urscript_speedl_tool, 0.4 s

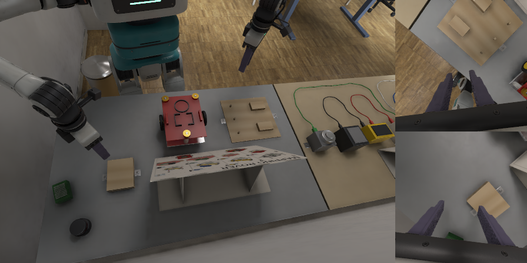R -270 621 253, 0 100 1, 75 0 -66, 78. L 247 553 607, 0 100 0, -50 0 -87, 38. Base. Camera 736, 9 88 46, 99 -10 0

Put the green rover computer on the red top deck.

speedl(in_tool([-0.226, -0.004, 0.051, -0.01, 0.00, 0.50]), a=5) # right
rq_move(86) # right
speedl(in_tool([0.000, 0.000, 0.000, 0.00, 0.00, 0.00]), a=5) # left
rq_move(179) # left
set_base([0.000, 0.000, 0.000])
